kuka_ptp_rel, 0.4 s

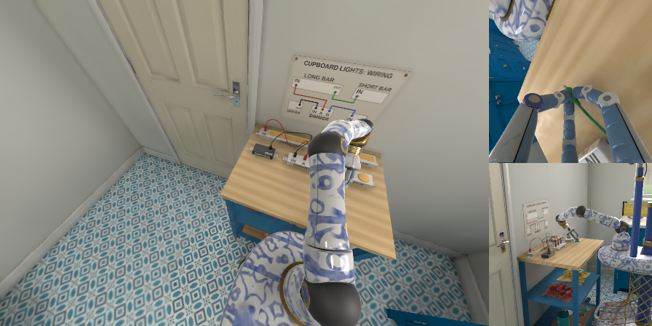R joints -20 65 -53 70 28 103 -34, 471 -71 41, -66 -2 -75, 75 3 -66, 6, tips 0 -8 144, 13 4 145, -11 4 146. Torso joints 495. Base. Camera 9 179 661, 55 22 -80, 37 -93 0

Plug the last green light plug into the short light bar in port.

PTP_REL {A1 1.15, A2 -8.88, A3 -1.53, A4 -1.09, A5 4.87, A6 -4.85, A7 -5.30}
GRIP(0.0)
SET_index({index_x -1.4, index_y -0.9, index_z -1.1})
